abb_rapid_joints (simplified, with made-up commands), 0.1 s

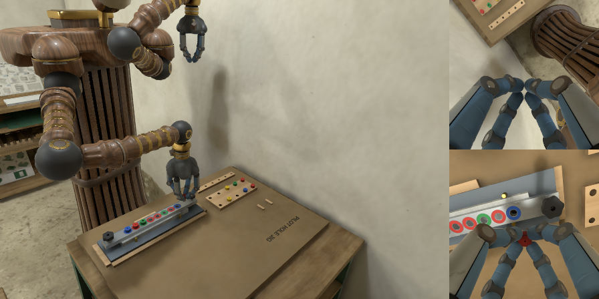R joints 37 82 -102 125 75 -85 70, 510 -68 149, 1 1 -100, 94 33 1, 16, tips 0 -17 179, 20 0 178, 0 18 178, -17 0 179. L joints -61 107 31 135 -148 -112 -6, 289 252 622, 0 0 -100, 0 -100 0, 10, tips 0 14 179, 14 0 178, 0 -15 179, -14 0 178. Torso joints 415. Base. Camera 1169 -782 867, -49 74 -46, 82 57 4
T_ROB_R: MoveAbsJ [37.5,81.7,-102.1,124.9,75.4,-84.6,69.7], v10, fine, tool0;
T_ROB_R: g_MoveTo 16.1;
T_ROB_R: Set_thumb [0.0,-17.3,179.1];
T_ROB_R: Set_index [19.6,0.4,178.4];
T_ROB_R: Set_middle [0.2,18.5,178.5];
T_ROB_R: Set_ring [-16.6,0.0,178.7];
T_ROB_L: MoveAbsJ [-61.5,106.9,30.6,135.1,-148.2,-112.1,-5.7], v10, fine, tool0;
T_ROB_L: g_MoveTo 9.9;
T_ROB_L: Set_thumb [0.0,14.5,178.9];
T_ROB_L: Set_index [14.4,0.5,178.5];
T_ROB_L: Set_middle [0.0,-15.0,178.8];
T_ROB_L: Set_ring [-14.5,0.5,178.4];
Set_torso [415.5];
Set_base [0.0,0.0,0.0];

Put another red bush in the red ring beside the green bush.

T_ROB_R: MoveAbsJ [44.2,83.3,-104.2,129.8,75.4,-83.6,63.0], v300, fine, tool0;
T_ROB_R: g_MoveTo 1.4;
T_ROB_R: Set_thumb [0.0,-6.5,173.2];
T_ROB_R: Set_index [4.7,-0.5,170.4];
T_ROB_R: Set_middle [1.0,3.6,170.6];
T_ROB_R: Set_ring [-2.8,0.0,171.0];
T_ROB_L: MoveAbsJ [-61.5,106.9,30.6,135.1,-148.2,-112.0,-5.7], v10, fine, tool0;
T_ROB_L: g_MoveTo 9.8;
T_ROB_L: Set_index [14.7,0.4,178.6];
T_ROB_L: Set_middle [0.0,-15.1,178.8];
T_ROB_L: Set_ring [-14.8,0.4,178.6];
Set_base [-0.2,-0.1,0.0];
